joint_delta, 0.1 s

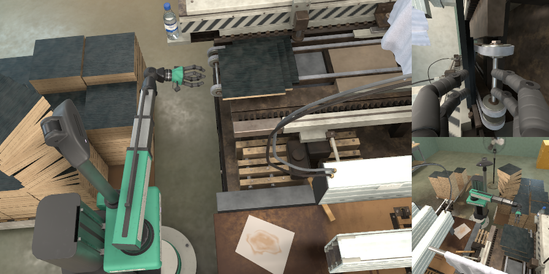R joints -83 141 127 -76 -83 -92, 381 743 269, 97 0 -24, -24 0 -97, 36, tips 18 -26 146, 18 26 147, -18 26 147, -18 -26 147. Torso joints 598. Camera 436 -399 1867, -3 45 -89, 100 -7 -7

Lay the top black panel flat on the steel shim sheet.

R523502502474523499501t500499500i500500500m500500500r500500500
